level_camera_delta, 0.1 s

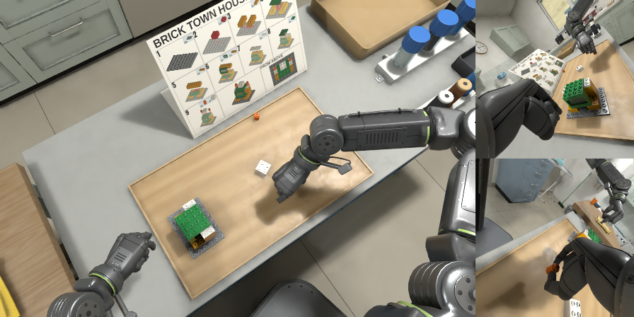R 133 826 242, 0 100 0, -72 0 -70, 5, tips 14 26 90, 15 49 92, 6 37 53, -8 34 48, -18 34 43. L -182 758 97, 20 95 25, -37 31 -87, 0, tips 17 -37 67, 15 -40 104, 5 -37 62, -8 -34 55, -19 -32 50. Base. Camera 1733, 1 93 38, 100 -1 0

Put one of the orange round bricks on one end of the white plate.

R428481491500505500495t501507498i501493497m500500500r500500500l500500500 L463499468500500500500t500500500i500500500m500500500r500500500l500500500 B500500500
